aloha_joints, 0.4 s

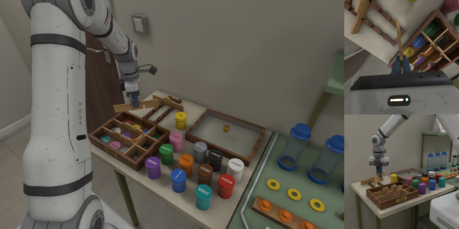R joints -34 31 101 -1 47 77, 510 300 116, 2 0 -100, -68 -73 -1, 5. Torso joints 524. Base. Camera 53 -271 627, 60 50 -63, 61 -79 -5
[-0.593, 0.539, 1.765, -0.016, 0.825, 1.351, 0.05, 0.524, 0.000, 0.000, 0.000]

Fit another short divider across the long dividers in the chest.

[-0.675, 0.463, 1.897, -0.031, 0.758, 1.008, 0.00, 0.524, 0.000, 0.000, 0.000]
